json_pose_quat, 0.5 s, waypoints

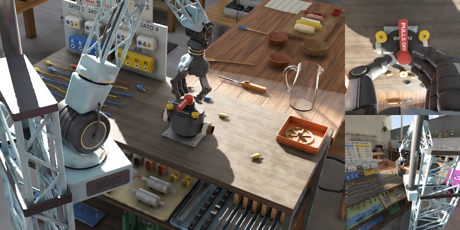R 585 213 1004, -6 3 -100, -45 89 5, 51, tips 0 -38 176, 30 35 178, 0 36 178, -30 35 178. Base. Camera -321 -1158 2010, 43 71 -56, 87 -50 4
{"arm": {"position": [0.585, 0.213, 1.004], "rotation": [0.028, 0.234, -0.972, -0.021], "gripper": 0.051, "thumb": [0.000, -0.038, 0.176], "index": [0.030, 0.035, 0.178], "middle": [0.000, 0.036, 0.178], "ring": [-0.030, 0.035, 0.178]}, "base": [0.000, 0.000, 0.000]}

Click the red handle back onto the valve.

{"arm": {"position": [0.584, 0.213, 1.079], "rotation": [0.008, 0.234, -0.972, -0.003], "gripper": 0.086, "thumb": [0.000, -0.058, 0.176], "index": [0.030, 0.055, 0.178], "middle": [0.000, 0.055, 0.178], "ring": [-0.030, 0.055, 0.178]}}
